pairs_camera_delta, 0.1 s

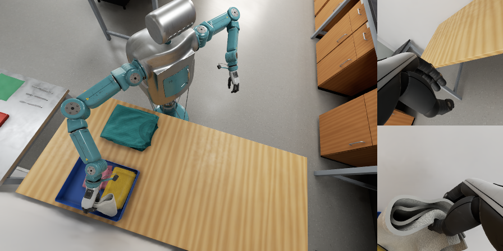R -469 404 748, -18 69 70, -22 67 -71, 9, tips 15 33 125, 22 58 126, 4 57 126. L 312 -267 1092, 0 51 86, -43 -78 46, 28, tips 15 -25 124, 21 -69 125, 4 -69 125. Base. Camera 1887, 7 -36 -93

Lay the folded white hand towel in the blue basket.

R: position x=+3 y=-13 z=+6 rotation rx=-1.5 ry=-0.3 rz=+0.0 grip=-9 thumb thumb_x=+1 thumb_y=+4 thumb_z=-1 index index_x=+0 index_y=-3 index_z=-1 middle middle_x=+0 middle_y=-2 middle_z=-1 | L: grip=+1 thumb thumb_x=+0 thumb_y=+0 thumb_z=+0 index index_x=+0 index_y=+0 index_z=-1 middle middle_x=+0 middle_y=-1 middle_z=+0
